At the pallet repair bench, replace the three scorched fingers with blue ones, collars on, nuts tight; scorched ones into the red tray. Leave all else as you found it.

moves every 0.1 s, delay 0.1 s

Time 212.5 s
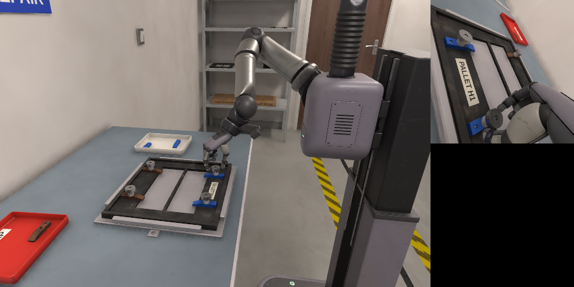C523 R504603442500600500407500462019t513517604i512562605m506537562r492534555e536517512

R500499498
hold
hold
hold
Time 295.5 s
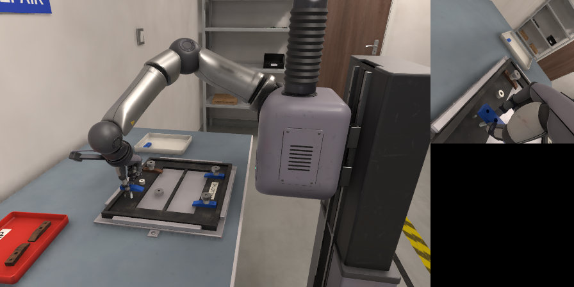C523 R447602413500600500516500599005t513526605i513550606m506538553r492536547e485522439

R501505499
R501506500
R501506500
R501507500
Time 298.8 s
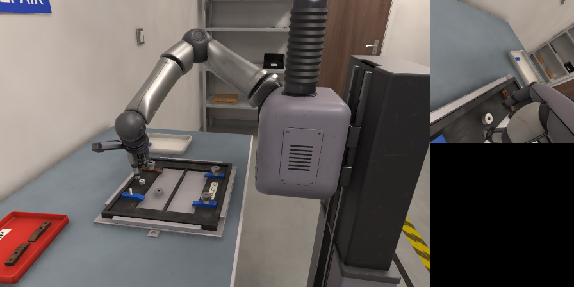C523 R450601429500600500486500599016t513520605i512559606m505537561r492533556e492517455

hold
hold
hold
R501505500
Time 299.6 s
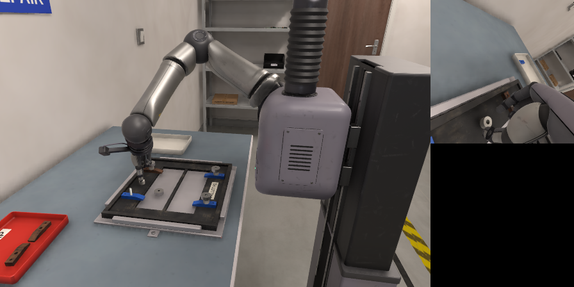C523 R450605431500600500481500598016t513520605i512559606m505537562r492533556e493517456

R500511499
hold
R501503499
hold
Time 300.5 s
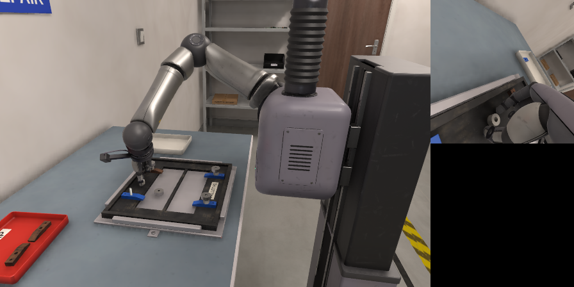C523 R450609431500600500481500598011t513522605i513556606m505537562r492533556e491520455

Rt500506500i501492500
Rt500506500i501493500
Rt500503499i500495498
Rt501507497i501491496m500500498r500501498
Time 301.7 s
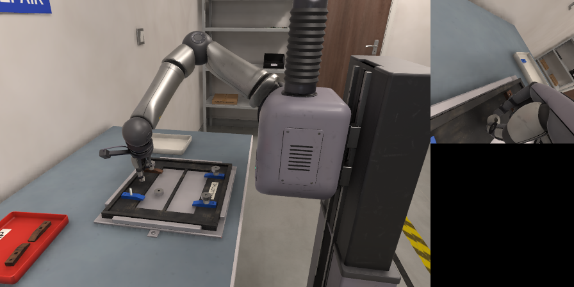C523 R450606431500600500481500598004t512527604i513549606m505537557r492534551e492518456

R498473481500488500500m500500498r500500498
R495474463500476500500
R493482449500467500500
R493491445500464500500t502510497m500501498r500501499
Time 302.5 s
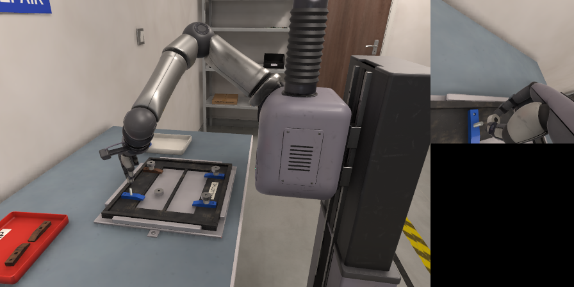C523 R447597413500600500442500582005t512527604i513550606m506538553r492535548e493513450

hold
hold
hold
R501503500
R501506500
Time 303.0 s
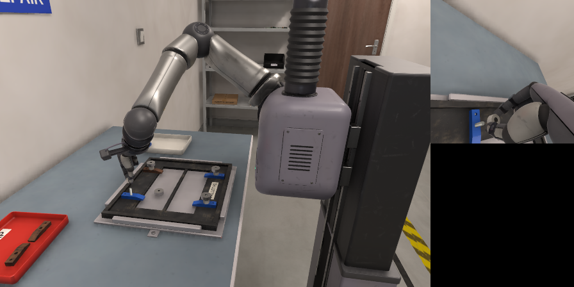C523 R447596412500600500441500581005t512527604i513550606m506538553r491536547e493513449

R500509500500500501500
R500509499
R500509499
R501508499
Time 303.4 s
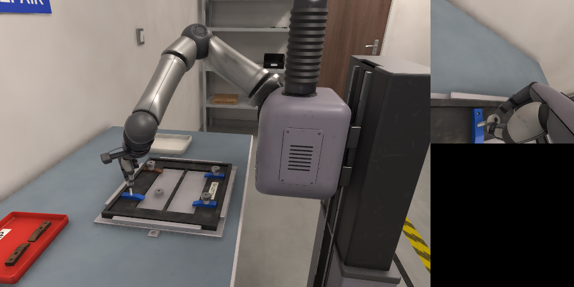C523 R447599412500600500441500581005t512527604i513550606m506538553r491536547e492514449

R501507500
R500505500
R500504500
R500503500
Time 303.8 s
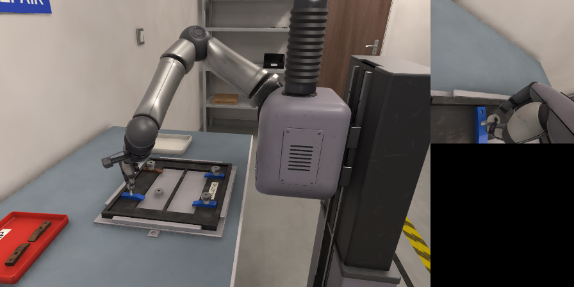C523 R447601413500600500441500581005t512527604i513550606m506538553r491536547e491515448

hold
hold
hold
hold
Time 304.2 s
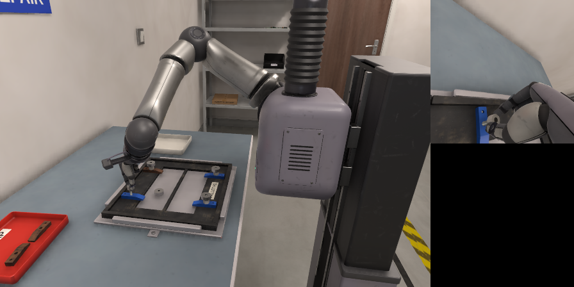C523 R447602413500600500441500581005t513527604i513550606m506538553r491536547e491515448

R501502499
R501504499
R500506499
R500507499
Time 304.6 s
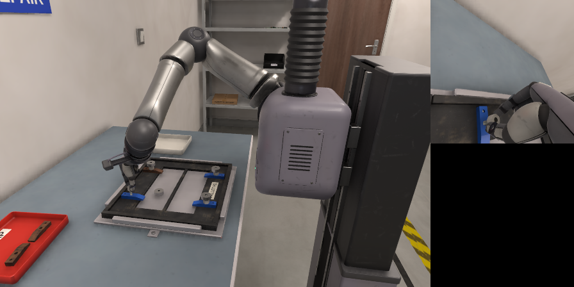C523 R447603413500600500441500581005t513527604i513550606m506538553r491536547e490516448

R500507499
R501507499
R501507499
R500506500
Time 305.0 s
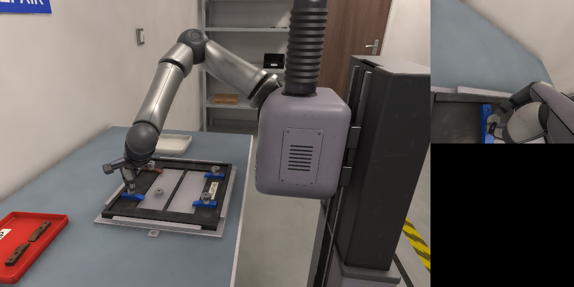C523 R447605412500600500441500581005t513527604i513550606m506538553r491536547e490517448

R500504500
hold
hold
hold
Rt501507498i501493498
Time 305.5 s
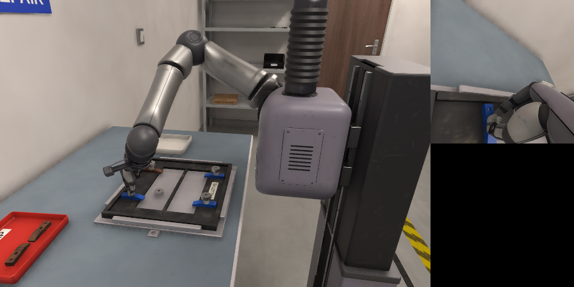C523 R447607413499600500441500581005t513527604i513549606m506538553r491536547e489518447

R501500499t500503499i500498499
R501499499t500499500i500501500
R501498499t500498500i500502500
R500497500t500497500i499503500
R500494500t500496500i499504500
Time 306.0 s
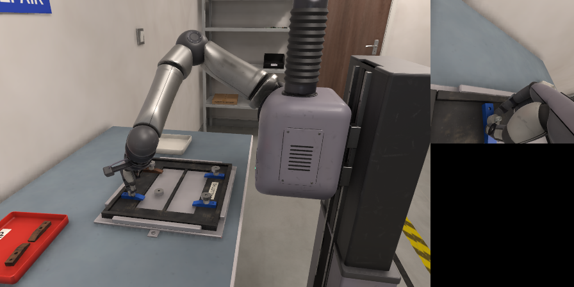C523 R447606412500600500441500581007t512525605i513551606m506538553r491536547e489518447

R500491500t500490500i499512500m500498503r500499504
R501487499t500492500i500511500m500497505r501498505
R501483499m500499504r501498506
R501480499m500500505r500499505
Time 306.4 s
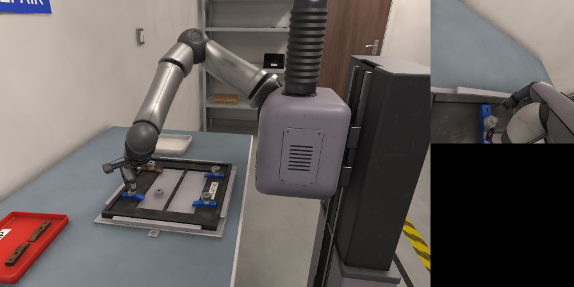C523 R447604413500600500441500581019t512517605i512561606m506536555r491534550e490516448

R505482501501497500500m500501505
R511486504501494500500
R521495508500488500500
R530502511500483500500m500500501
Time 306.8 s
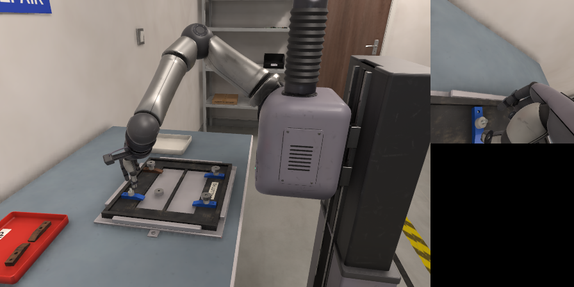C523 R448599413500600500439499580023t512515604i513564606m506537561r491533555e493513450

R536510513500479499500
R538513514500478499500e517500530
R532513511500481499500
R525511508500486500500
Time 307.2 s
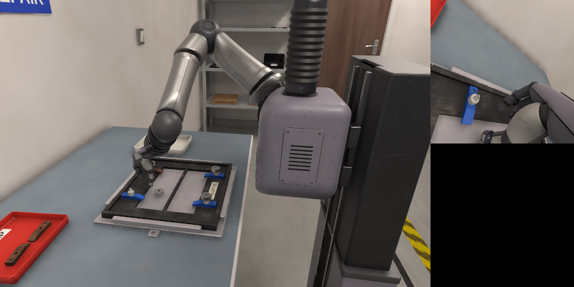C523 R458601417500600500425500566023t512515604i513564606m506537562r491533555e498511457

R515507504500491500500
hold
hold
hold
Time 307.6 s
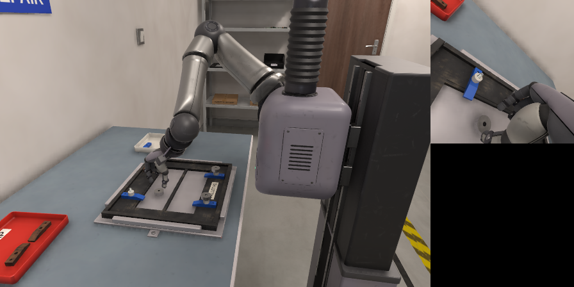C523 R464604420500600500417500556023t512515604i513564606m506537562r491533555e500512462

hold
R500505500
R501510499
R501515499
R501517499
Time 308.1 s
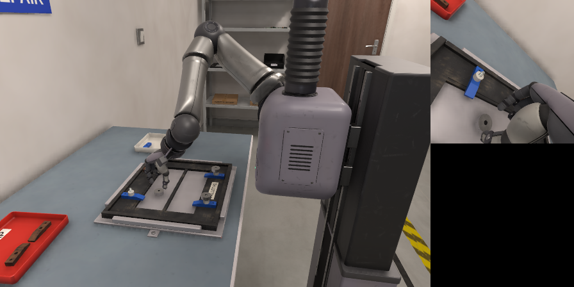C523 R465605420500600500416500555023t512515604i513564606m506537562r491533555e500512462

R500515499
R500511499
R500506499
hold
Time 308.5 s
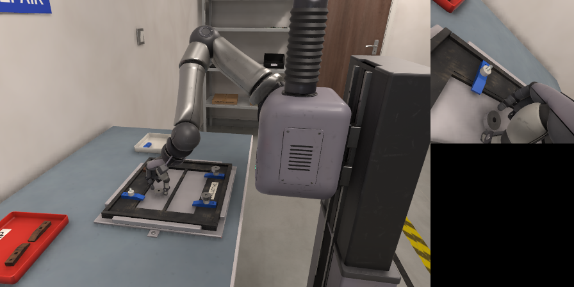C523 R465610420500600500417500555023t512515604i513564606m506537562r491533555e497515461

hold
hold
Rt501504500i500495500
Rt501505500i500494500
Rt500505500i500494500
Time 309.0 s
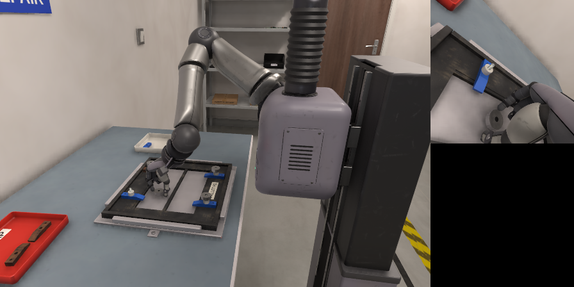C523 R465611420500600500417500555022t512515604i513563606m506537562r491533555e496516461

Rt500504500i500494500
Rt500504500i500494500
Rt500504500i500494500
Rt500503499i500495499
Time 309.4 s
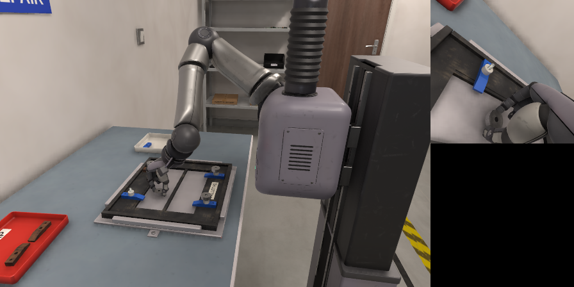C523 R465611420500600500417500555013t513520605i513556606m506537562r491533555e496516461

Rt501510497i502490496m500500498r500501499
Rt502516495i503484494m500500497r500500497
Rt502518495i503484494
Rm500500497r500500498
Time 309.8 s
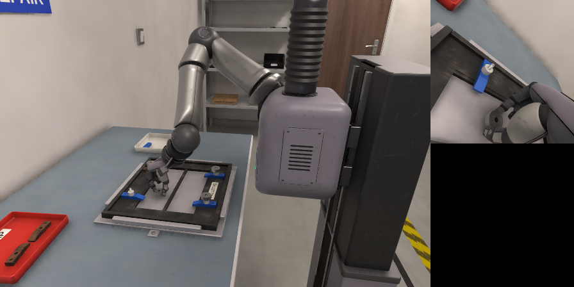C523 R465611420500600500417500555011t513521604i513553605m506537560r491534554e496516461

R501497500r500500498
R501494500m500500497r500500498
R500489499r500500498
R500485499
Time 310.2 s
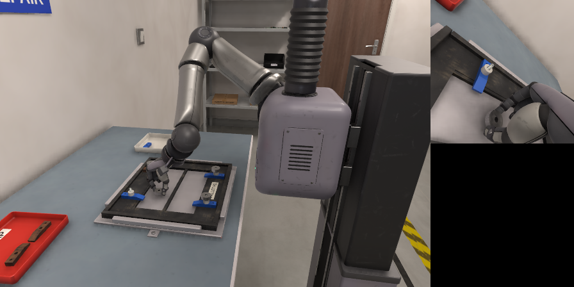C523 R465610420500600500417500555011t512522604i514553605m506537557r491534551e497515461

R500479499m500500498r500501498
R498474498500498500500
R484469492500484500500
R467468486500467500500m500501498r500501499
